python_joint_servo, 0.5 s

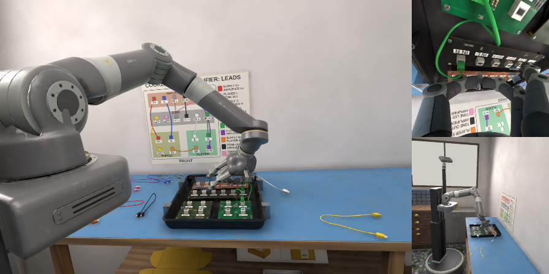R joints -15 71 -48 94 -55 -85 -1, 685 -55 63, 31 48 -82, -62 76 21, 4, tips 0 -15 159, 30 95 177, 0 12 161, -30 94 177. Torso joints 892. Base. Camera -128 -424 437, 85 50 -19, 49 -87 -8
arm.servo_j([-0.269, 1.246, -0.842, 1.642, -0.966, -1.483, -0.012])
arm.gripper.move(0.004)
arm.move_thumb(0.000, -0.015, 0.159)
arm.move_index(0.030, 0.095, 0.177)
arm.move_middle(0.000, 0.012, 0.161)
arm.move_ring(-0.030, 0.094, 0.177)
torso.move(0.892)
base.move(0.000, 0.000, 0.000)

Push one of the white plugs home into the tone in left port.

arm.servo_j([-0.267, 1.252, -0.838, 1.640, -0.963, -1.481, -0.016])
arm.gripper.move(0.000)
arm.move_thumb(0.000, -0.009, 0.154)
arm.move_index(0.030, 0.094, 0.177)
arm.move_middle(0.000, 0.003, 0.156)
arm.move_ring(-0.030, 0.093, 0.177)
